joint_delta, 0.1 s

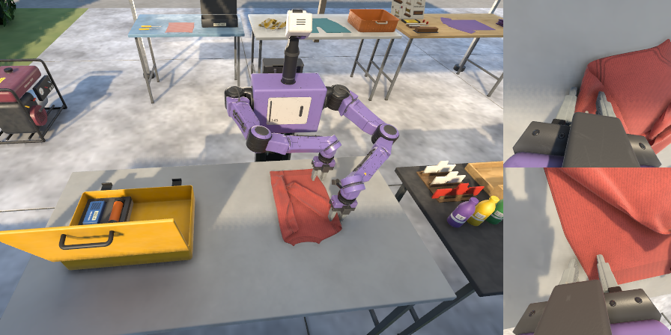R joints 87 -11 77 90 -62 -99 131, 313 148 15, 0 -8 -100, 2 -100 8, 37. L joints 75 39 96 87 -68 -100 79, 553 166 17, 0 -7 -100, 2 -100 7, 38. Torso joints 700. Base. Camera 1225 -284 999, -71 8 -70, 8 100 3

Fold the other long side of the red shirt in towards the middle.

R497501497500496504498500 L497498498496495506497500 B500500500
